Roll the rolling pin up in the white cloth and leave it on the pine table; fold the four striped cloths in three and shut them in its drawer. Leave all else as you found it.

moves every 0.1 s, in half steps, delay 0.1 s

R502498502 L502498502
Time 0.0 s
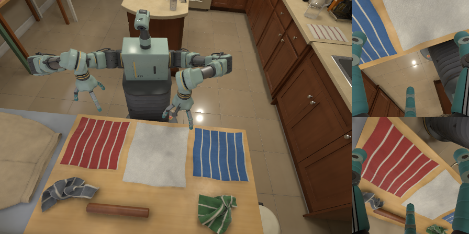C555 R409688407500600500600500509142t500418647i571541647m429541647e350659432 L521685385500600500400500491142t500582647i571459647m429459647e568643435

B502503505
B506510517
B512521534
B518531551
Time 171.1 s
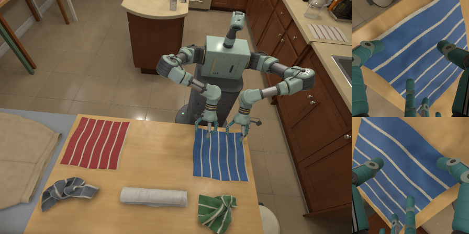C555 R562730386496585448506552585095t500444647i548527647m452528647e502656440 L607731383496585447494447415095t500556646i548472647m452472647e673653426

hold
hold
R502508502 L500508502
R502520502 L500520500
R502532502 L500532502
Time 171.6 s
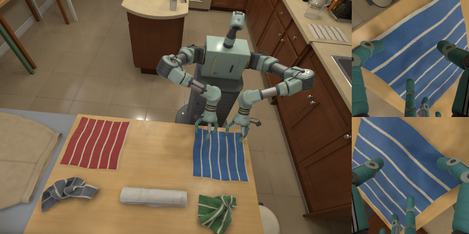C555 R562731386496585447506553585095t500444647i548527647m452528647e502657439 L607731383496585447494447415095t500556646i548472647m452472647e673653426

R500536502 L500536500
R500532502 L500532502
R500526502 L500526502
R500516502 L502516504
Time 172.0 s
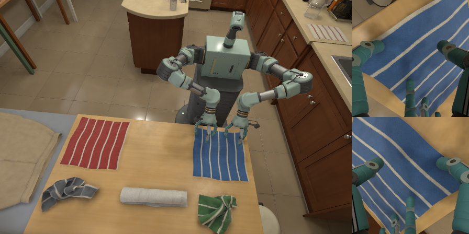C555 R562737386496585448506553585095t500444647i548527647m452528647e502661437 L607737382496585447494447415095t500556646i548472647m452472647e672658424

R500510504 L502510504
R501504508 L501504508
R501504512 L501504512m499499500e498498500
R500502516i500502500e504494500 L502504516
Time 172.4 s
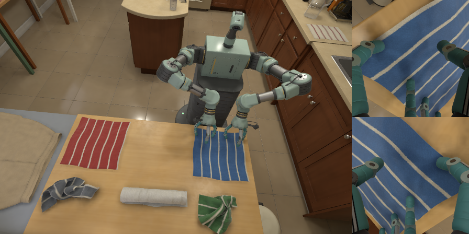C555 R562739386496585447506553585095t500444647i548526647m452526647e502662437 L607739383496585447494447416094t500556646i548474647m452474647e672658424

R502502520e504494500 L502502520i501497499
R501502526i501504500m500504500 L503502527m499496499
R503502530 L503502528i501495499
R502502532i501505500m500505499 L502502532i501495500m499495500
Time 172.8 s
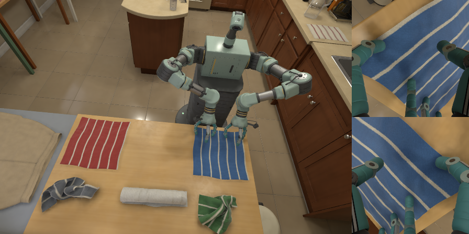C555 R562739389496585447506553585094t500444647i548525647m452526647e502660438 L607739386496585447494447416094t500556646i548474646m452475646e672657424

R502502534m499505499 L504500535m499494500
R502502538i501506500 L504500539
R503502541m499505500 L503502541i501495500m499494500
R502502538i501507500m499505500 L504502539i501495500
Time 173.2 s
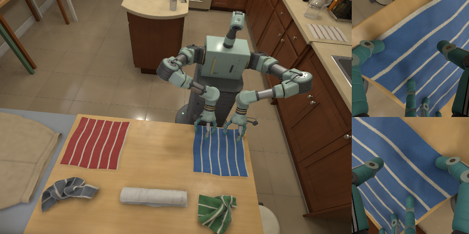C555 R563739394496585447506553585095t500444647i548526647m452527646e502659438 L607739390496585447494447416095t500556646i548473646m452473646e672656425

R502502532 L504502533i501495500
R501502524 L504502523i501495501m499494501
Ri501507500 Li502495501
Rm499504501
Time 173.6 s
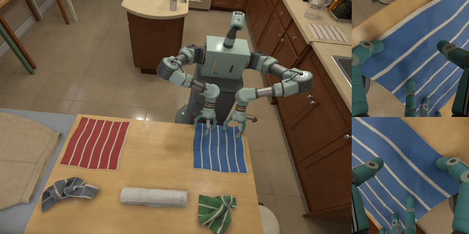C555 R563739398496585447506553585095t500444647i548527647m452528646e502659438 L608739395496585447494447416095t500556646i548473646m451473647e672656425

Ri502507500 L501504506
Li501495500
hold
L502504504i501494500
R500498504m498504500 L502498504
R500492504 L502492504m499494499
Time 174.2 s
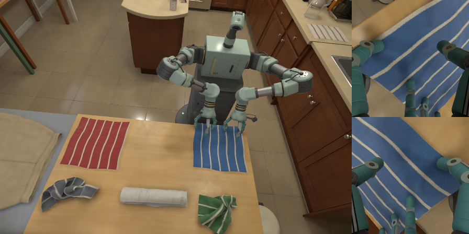C555 R563738398496585447506553585096t500444647i548528647m452528647e502659438 L608738395496585447494447416096t500556646i549472647m451472647e672656425

R499482506 L501484506
R501478510 L501478510m499496499
R502478520i502501500m500499500 L502478520i501499500m500501500
R502484532i500496500m501497500 L502484532i500504499m500504500
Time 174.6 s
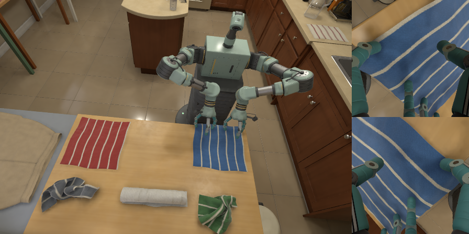C555 R563736399496585447506553585100t500444647i550533647m450531647e502657439 L608736396496585447494447415100t500556646i549467647m451467646e672654426

R504492553i499495500 L504492553m501505500e498486504
R506496569 L506496569i499504500e492486503
R508498575 L506498575e488486503
R506500569 L506502571e486492500
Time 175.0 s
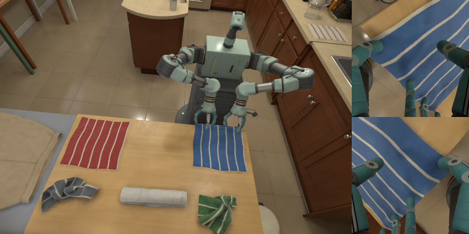C555 R563735407496585447506553585097t500444647i549529647m451529647e502656440 L608735403496585447494447415097t500556646i549471646m451472646e672652427

R504514555 L506516557e481504494
R503532541 L503532541
R501548524 L501548524
R503556512e519536476 L501556510
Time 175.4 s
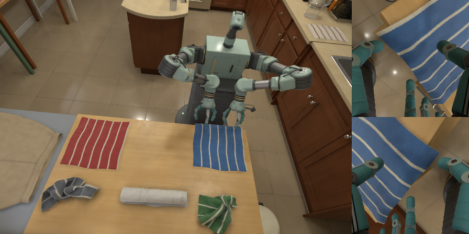C555 R564739416496585447506553585097t500444647i549529647m451529647e505657438 L609739412496585447494447416096t500556646i549472647m451472646e668653425

R500554504e514536479 L502554502
R500546498e510534483 L500544496
R499532490 L499530490
R498518482 L498518484
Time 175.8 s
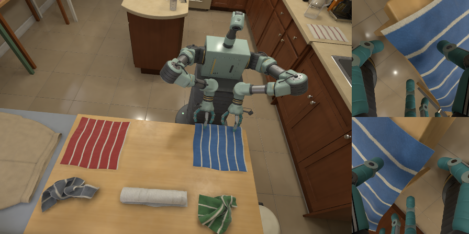C555 R564747415496585447506553585097t500444647i549529647m451529647e507662435 L609747412496585447494447415096t500556646i548472647m451472646e666659422

R497508473 L497508473
R498502468 L498504468
R498500468 L498500466
R497498470 L499500470
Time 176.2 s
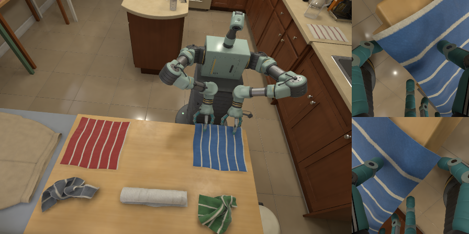C555 R564748411496585448506553585097t500444647i549529647m451529647e506664435 L608749407496585447494447415096t500556646i548472647m451472646e667661422

R498498480
hold
R500498498
hold
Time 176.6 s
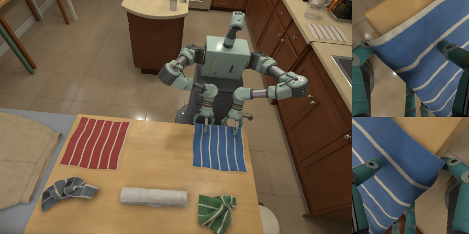C555 R563749408496585447506553585097t500444647i549529647m451529647e505664435 L608749404496585447494447415096t500556646i548472647m451472646e668661422

hold
R502496502i499499500m501499500 L500496502t500499500i497502500m504502500
R502494504t500506500i491494500m508495500 L500494502t500491500i488507499m513508500
R502492504t500502500i497498500m502498500 L500492504t500497500i496502500m504503500
R501490506t500503500i496497500m504497500 L500490504t500498500i496502500m503502500
R499490506t500501500i498499500m503498500 L500490504t500499500i498501500m502501500
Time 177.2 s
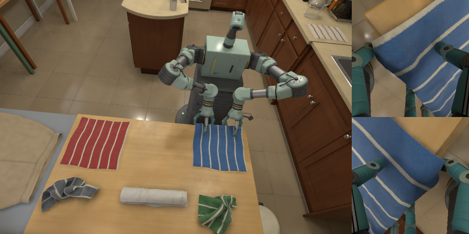C555 R564748408496585447506553585088t500447647i544525647m455526647e505664435 L608748405496585447494447415082t500551646i542475647m459476646e668661422

R499490506t500503500i496498500m504498500 L502490504t500493500i491506499m509505499
Rt500504500i496498500m504498500 L501490506t500484498i481512496m520511496
R502492504t500505500i496497500m504498500 Lt500481497i478513494m522513494
R502492504t500505500i496497500m504497500 L500488504t500478495i473517491m526517491
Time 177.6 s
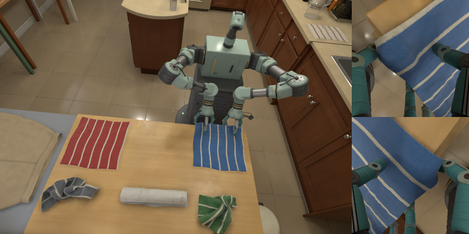C555 R563747408496585447506553585081t500450647i541524647m459524647e505663436 L609748405496585447494447415069t500544646i536478646m465478646e668660422

R502490504t500505500i496497500m504497500 L500490500t500502502i504501502m495500503
R500490504t500505500i495498500m505497500 L498488498t500509503i514496504m485495505
Rt500505500i495498500m505498500 Lt500509503i518495505
R500492504t500505500i495498500m505498500 L500490500i514497503m486497503
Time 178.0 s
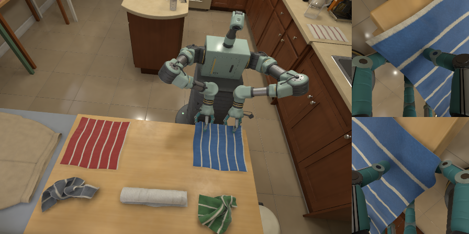C555 R564746409496585447506553585070t500456647i537521647m463521647e505662436 L609746406496585447494447415049t500535646i526482645m474482645e669659423

R501492506t500505500i496497500m505497500 Lt500497500i502502501m498502500
R501490506t500505500i496497500 L501490506t500494499i491507498m510507498
R501490506t500505500i495497500m505497500 L501490506t500487496i478513493m523513492
R502490504t500505500 Lt500480493i470517487m530517487
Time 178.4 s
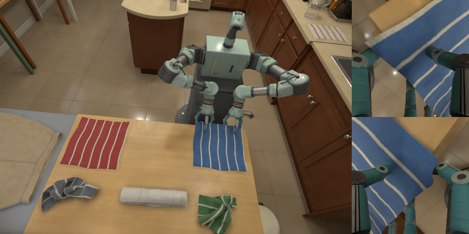C555 R564745409496585447506553585057t500462647i531518647m469518647e504661436 L609745406496585447494447415056t500534646i532481647m468482647e669658423

R502492504t500505500i495497500m505497500 L500490502t500480493i473517487m527516487
R500492504t500505500 L500490500t500484495i480514490m520514490
R500492504t500504499i495497498m505497498 L500490498t500493499i492508497m509508497
R500490504t500512496i485492494m515491494 L500492502t500514507i517491510m483491510
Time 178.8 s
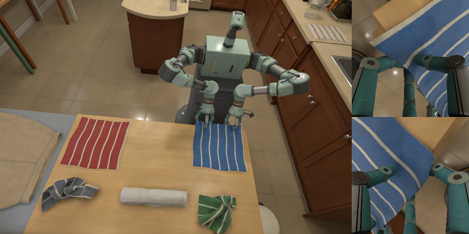C555 R564744410496585447506553585045t500469647i526515647m474515647e504661437 L609744407496585447494447415001t500512639i506497636m494497636e669658423

R502490504t500505500i496498500m505497500 L501492506t500513507i514492510m486491510
R501490506 L501490506t500510505i514491508m485491508e498490504
R502490504t500500502i501500503m500499502 L501496506t500498501i509493506m491493506
R502492504t500503501i499499501 L502496504i507494505m492494505
